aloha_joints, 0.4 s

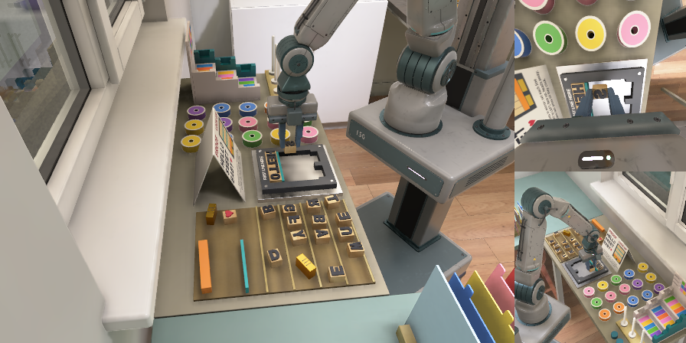R joints -12 17 -26 131 12 34 -87, 414 -75 62, 0 -1 -100, -90 44 -1, 27. Torso joints 453. Base. Camera 883 545 633, -39 -65 -65, -85 53 -2
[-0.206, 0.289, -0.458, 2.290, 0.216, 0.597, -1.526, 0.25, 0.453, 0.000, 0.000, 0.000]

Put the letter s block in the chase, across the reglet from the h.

[-0.163, 0.349, -0.417, 2.310, 0.271, 0.522, -1.578, 0.17, 0.453, 0.000, 0.000, 0.000]
